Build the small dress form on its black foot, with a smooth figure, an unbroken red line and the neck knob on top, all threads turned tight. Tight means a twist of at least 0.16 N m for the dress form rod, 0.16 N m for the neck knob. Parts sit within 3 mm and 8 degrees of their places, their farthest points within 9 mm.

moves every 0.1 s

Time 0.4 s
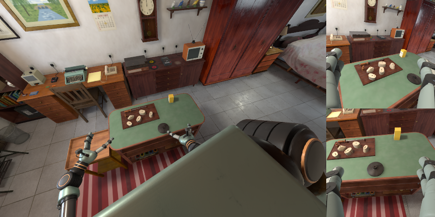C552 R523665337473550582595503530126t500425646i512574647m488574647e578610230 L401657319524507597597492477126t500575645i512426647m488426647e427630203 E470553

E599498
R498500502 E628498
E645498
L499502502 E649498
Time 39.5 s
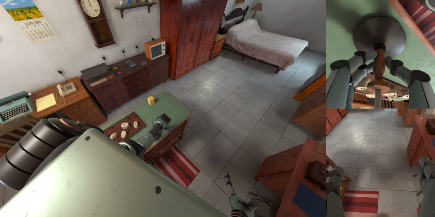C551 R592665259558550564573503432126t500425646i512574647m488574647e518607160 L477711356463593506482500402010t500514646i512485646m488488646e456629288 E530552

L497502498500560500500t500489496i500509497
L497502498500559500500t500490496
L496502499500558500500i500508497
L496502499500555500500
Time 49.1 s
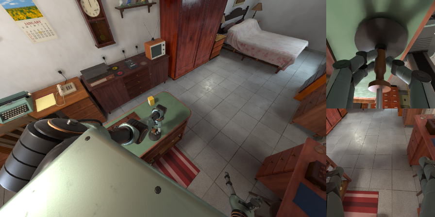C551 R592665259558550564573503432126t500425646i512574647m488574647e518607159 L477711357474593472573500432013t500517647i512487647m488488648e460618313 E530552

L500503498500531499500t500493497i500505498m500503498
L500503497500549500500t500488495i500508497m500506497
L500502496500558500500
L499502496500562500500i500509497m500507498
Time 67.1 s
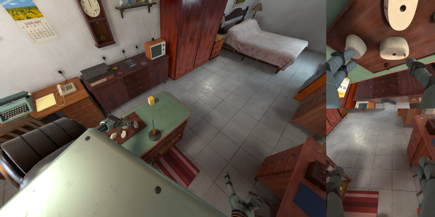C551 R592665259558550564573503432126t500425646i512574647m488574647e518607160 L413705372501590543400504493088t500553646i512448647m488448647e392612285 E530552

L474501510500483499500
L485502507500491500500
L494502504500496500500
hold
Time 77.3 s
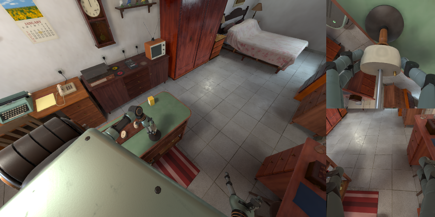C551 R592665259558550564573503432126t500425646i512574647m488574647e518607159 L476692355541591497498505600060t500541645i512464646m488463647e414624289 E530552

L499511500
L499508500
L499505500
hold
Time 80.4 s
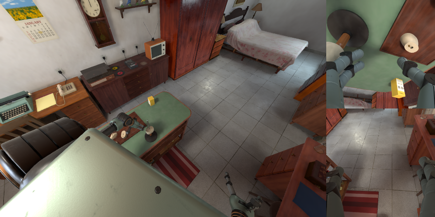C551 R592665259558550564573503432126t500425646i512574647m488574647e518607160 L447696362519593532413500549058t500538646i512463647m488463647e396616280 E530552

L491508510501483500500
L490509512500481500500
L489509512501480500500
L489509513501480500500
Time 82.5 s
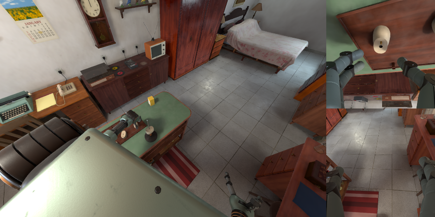C551 R592665259558550564573503432126t500425646i512574647m488574647e518607160 L432705379482590539409500458058t500538646i512463647m488463647e414624289 E530552

L499514501
L498519502
L498523503
L499524504500501500500
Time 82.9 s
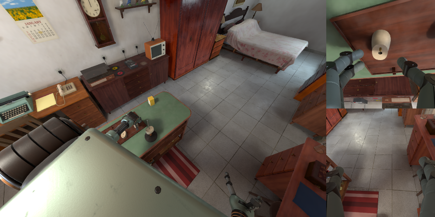C551 R592665259558550564573503432126t500425646i512574647m488574647e518607160 L432710379482590539409500458058t500538646i512463647m488463647e417625291 E530552

L499521503
L499517502t500496500i500504500m500504500
L499512502t500495500i500505500m500505500
L498508502t500495500i500505500m500505500
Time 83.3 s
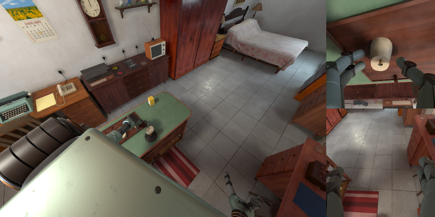C551 R592665259558550564573503432126t500425646i512574647m488574647e518607159 L431717380482590539409500459053t500535646i512465647m488466647e421625293 E530552

Lt500495500i500505500m500505500
L499503501t500495500i500505500m500505500
Lt500495500i500505500m500505500
Lt500495500i500505500m500506500
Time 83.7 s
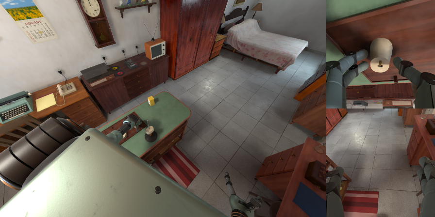C551 R592665259558550564573503432126t500425646i512574647m488574647e518607159 L431718380482590539409500459041t500530646i512471647m488471647e422625293 E530552

Lt500495500i500506500m500505500
Lt500495500i500506500m500505500
Lt500495500i500506500m500506500
Lt500499500i500501500m500506500
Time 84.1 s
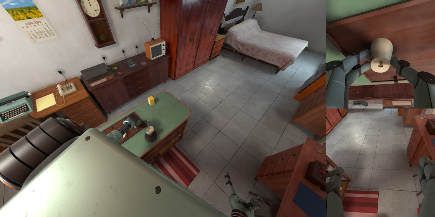C551 R592665259558550564573503432126t500425646i512574647m488574647e518607160 L431718380482590539409500459032t500525646i512476647m488477647e422625293 E530552

Lt500495499i500504499m500503499
Lt500487496i500510497m500508497
Lt500479492i500516495m500514495
Lt500477491i500518494m500516494
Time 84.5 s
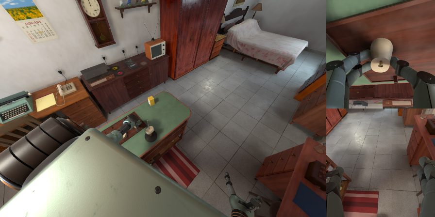C551 R592665259558550564573503432126t500425646i512574647m488574647e518607160 L431718380482590539409500459029t500524646i512477647m488478647e422625293 E530552

Li500519494m500517494
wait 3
L500503502
L501504502
hold
hold
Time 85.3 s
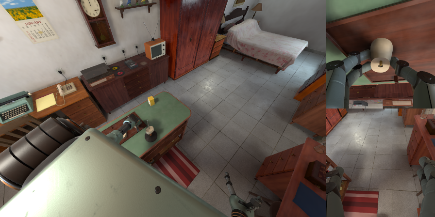C551 R592665259558550564573503432126t500425646i512574647m488574647e518607160 L432718380482590539409500459028t500523645i512477647m488479646e422625294 E530552

hold
L500501501
L500497501
L501489500
L505481500499501500500
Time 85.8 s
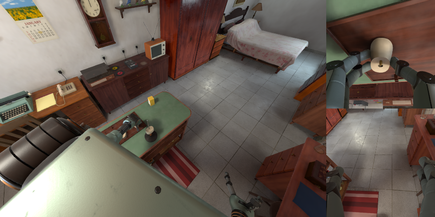C551 R592665259558550564573503432126t500425646i512574647m488574647e518607159 L432715380482590539409500459028t500523645i512477647m488479647e421625292 E530552

L513475497499502501500
L522470496499503501500
L531467493499504502500
L536465493498506502500
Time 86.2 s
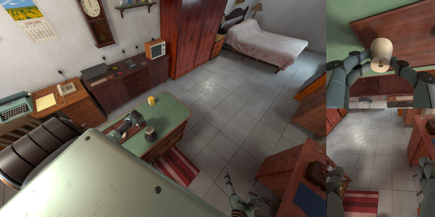C551 R592665259558550564573503432126t500425646i512574647m488574647e518607160 L441703378482591538407498462028t500523645i512477647m488479646e419626288 E530552

L538462491498507502500
L534460491498507502500
L531457490498507500500
L527455490498507499500
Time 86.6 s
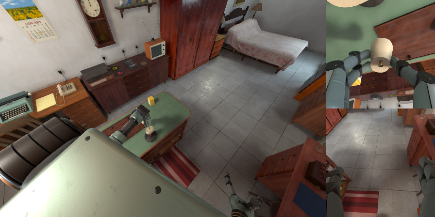C551 R592665259558550564573503432126t500425646i512574647m488574647e518607160 L456685374484591538404495472028t500523645i512477647m488479646e422628285 E530552

L523454489499507498500
L521452489499508498500
L518451487500508499500
L517451486500508499500
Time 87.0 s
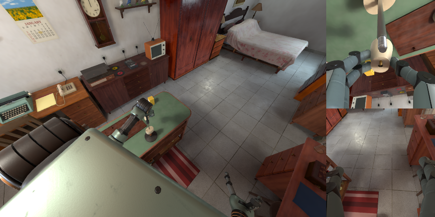C551 R592665259558550564573503432126t500425646i512574647m488574647e518607160 L464668370489592538402496481028t500523645i512477647m488479646e423628285 E530552

L517455481501509499500
L517462477502510498500
L515476476503509498500
L513489480503507498500
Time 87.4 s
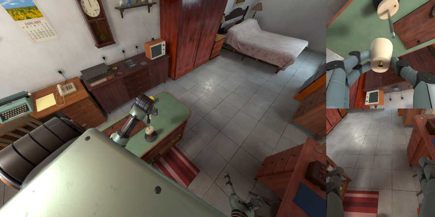C551 R592665259558550564573503432126t500425646i512574647m488574647e518607160 L474649360497591541400499495028t500523645i512477647m488479646e428630280 E530552

L509499488502504499500
L504504494501502499500
L500506499
hold
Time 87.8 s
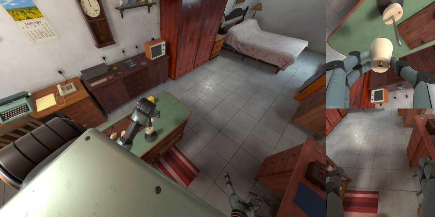C551 R592665260558550564573503432126t500425646i512574647m488574647e517607160 L477649356499590543400500499028t500523645i512477647m488479646e432631274 E530552

L497503503
hold
hold
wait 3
L496501501
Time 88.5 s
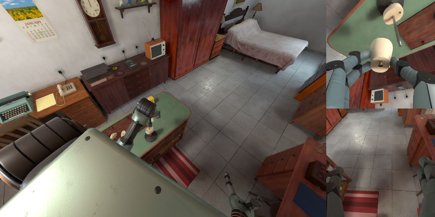C551 R592665259558550564573503432126t500425646i512574647m488574647e518607160 L477649356499590543400500499028t500523645i512477647m488479646e433631274 E530552

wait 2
L497501502
hold
L497501502501501500500
L496501502501503500500
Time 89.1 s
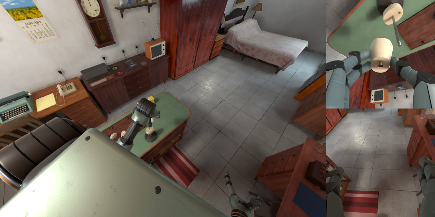C551 R592665259558550564573503432126t500425646i512574647m488574647e518607160 L477649356499590543400500499028t500523645i512477647m488479646e433631273 E530552

L494501501500505500500
L492501501500509500500
L491502500500513499500
L489502500500517499500
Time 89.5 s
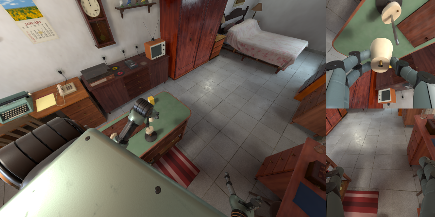C551 R592665260558550564573503432126t500425646i512574647m488574647e517607160 L476649355504590543401499511028t500523645i512477647m488479646e424629275 E530552

L488501500500520500500
L487501500500521500500
L488501499499521500500
L487501498499521500500
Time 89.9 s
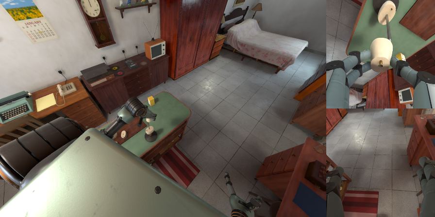C551 R592665259558550564573503432126t500425646i512574647m488574647e518607160 L473649354516591539408499539028t500523645i512477647m488479646e403620283 E530552

L487501498500520500500
L488501499500520500500
L488501499499520500500
L489501499499516500500
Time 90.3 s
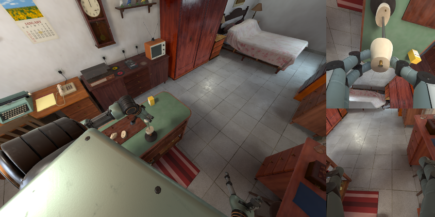C551 R592665259558550564573503432126t500425646i512574647m488574647e518607160 L470649353526591533423499563028t500523645i512477647m488479646e386603292 E530552

L491501498499511500500
L493500499500507500500
hold
hold
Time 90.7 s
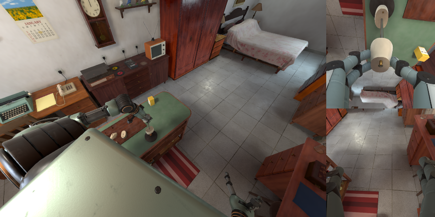C551 R592665259558550564573503432126t500425646i512574647m488574647e518607159 L469649353529591529430499571028t500523645i512477647m488479646e381595295 E530552

hold
L495501500
R497497502 L495502500
R497493502e521493490 Le515519485
R496488503e520487491 L496501499e519519480
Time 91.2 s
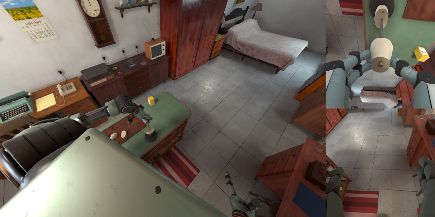C551 R592664259558550564573503432126t500425646i512574647m488574647e518606159 L468650353529591529430499571028t500523645i512477647m488479646e382597294 E530552

R496485503e520484492 Le522518477
R496485503e521484491 Le523518477
R497487502e521486490 L497501500e521515480
R497491503e521490490 Le518515484
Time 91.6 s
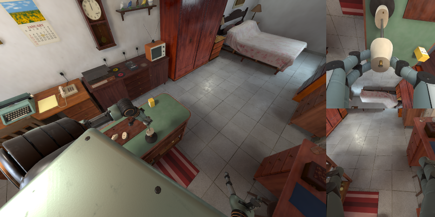C551 R592665259558550564573503432126t500425646i512574647m488574647e518607160 L468656353529591529430499571028t500523645i512477647m488479646e385604289 E530552

hold
hold
R496500502
hold
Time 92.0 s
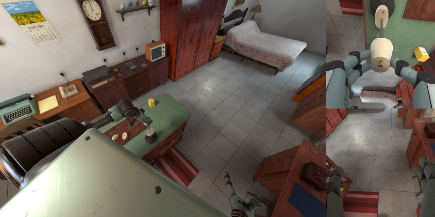C551 R592665260558550564573503432126t500425646i512574647m488574647e518607160 L468657353529591529430499571028t500523645i512477647m488479646e386605288 E530552

hold
L496501499500497499500
L496501499500492499500
L497501500500484499500
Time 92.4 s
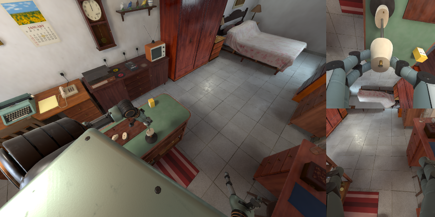C551 R592665259558550564573503432126t500425646i512574647m488574647e518606160 L468657353528591530428500569028t500523645i512477647m488479646e386606287 E530552

L498501500500477500500
L498501500500470500500
L498501499501465500500
L498501500501464500500
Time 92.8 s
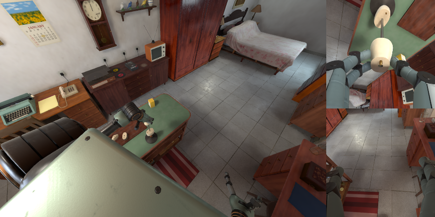C551 R592665259558550564573503432126t500425646i512574647m488574647e518606160 L469657353517591538408500540028t500523645i512477647m488479646e400619278 E530552

L498501501500463500500
L499501502500463500500
L499502502500464500500
L499502501500465500500
